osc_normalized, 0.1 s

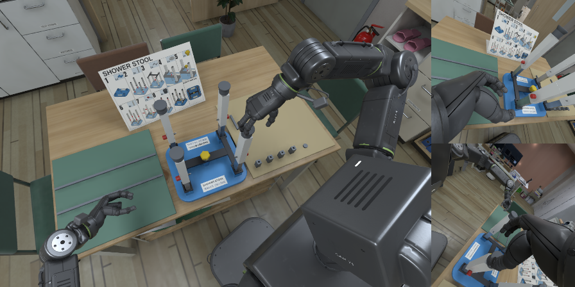R 347 -106 1190, -3 1 -100, 31 95 1, 54, tips 13 6 104, 20 73 106, 5 73 105, -8 34 55, -18 34 49. L 462 276 997, -34 -83 -44, -91 17 39, 36, tips 13 -15 104, 19 -63 106, 5 -64 105, -8 -34 55, -18 -33 50. Base. Camera 182 183 1683, 35 -31 -88, -63 -77 2

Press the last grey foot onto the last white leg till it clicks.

done
